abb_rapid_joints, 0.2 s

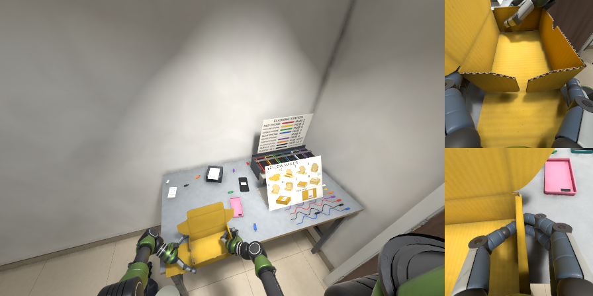R joints 2 -12 84 70 -50 24, 530 -146 851, 80 7 -59, 8 -100 -1, 4, tips 0 -7 141, 12 14 146, -12 14 145. L joints 4 24 34 43 -108 -37, 483 53 848, 6 -89 -46, -99 -1 -12, 126, tips 0 87 138, 12 -86 139, -12 -87 139. Torso joints 755. Base. Head -13 37. Camera 117 -19 1776, 78 -18 -60, -22 -98 0
T_ROB_R: MoveAbsJ [2.4,-11.7,84.0,69.7,-49.9,24.2], vmax, fine, tool0;
T_ROB_R: g_MoveTo 4.2;
T_ROB_R: Set_thumb [0.0,-7.2,141.0];
T_ROB_R: Set_index [11.5,14.2,145.6];
T_ROB_R: Set_middle [-11.5,14.1,145.3];
T_ROB_L: MoveAbsJ [3.8,24.1,34.3,42.8,-108.4,-37.3], vmax, fine, tool0;
T_ROB_L: g_MoveTo 126.1;
T_ROB_L: Set_thumb [0.0,87.4,137.9];
T_ROB_L: Set_index [11.5,-86.4,138.9];
T_ROB_L: Set_middle [-11.5,-86.6,139.0];
Set_torso [755.2];
Set_base [0.0,0.0,0.0];
Set_head [-12.8,36.8];

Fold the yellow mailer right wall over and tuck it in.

T_ROB_R: MoveAbsJ [2.8,-11.8,81.0,75.6,-48.4,15.5], vmax, fine, tool0;
T_ROB_R: g_MoveTo 0.0;
T_ROB_R: Set_thumb [0.0,1.2,137.3];
T_ROB_R: Set_index [11.5,7.4,142.9];
T_ROB_R: Set_middle [-11.5,5.2,142.1];
T_ROB_L: MoveAbsJ [3.8,24.1,34.3,42.8,-108.4,-37.2], vmax, fine, tool0;
T_ROB_L: Set_thumb [0.0,87.1,138.0];
T_ROB_L: Set_index [11.5,-85.2,139.6];
T_ROB_L: Set_middle [-11.5,-86.6,138.9];
Set_base [0.1,-0.1,0.0];
